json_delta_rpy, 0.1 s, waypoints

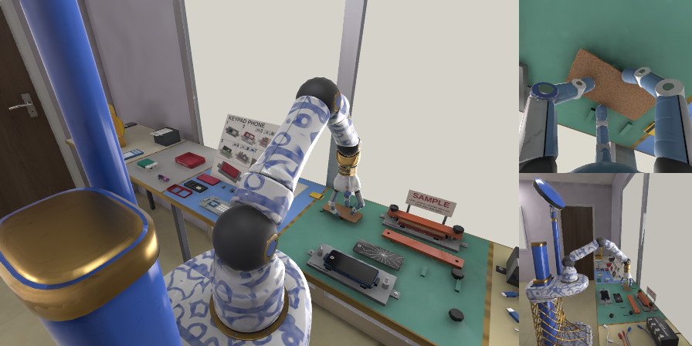R 610 -18 29, -1 -9 -100, 17 98 -9, 50, tips 0 -25 144, 35 13 146, -35 13 146. Base. Camera -211 -231 623, 71 51 -48, 57 -82 -3

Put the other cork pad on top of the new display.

{"arm": {"position": {"x": -0.5, "y": -0.2, "z": 12.9}, "rotation": {"roll": 0.3, "pitch": 0.8, "yaw": 0.0}, "grip": 0.25, "thumb": {"thumb_x": 0.0, "thumb_y": -0.5, "thumb_z": 0.1}, "index": {"index_x": -12.5, "index_y": 0.0, "index_z": -2.5}, "middle": {"middle_x": 13.5, "middle_y": -0.4, "middle_z": -3.0}}, "base": {"forward": -0.1, "left": -0.5, "turn_left": 0.0}}
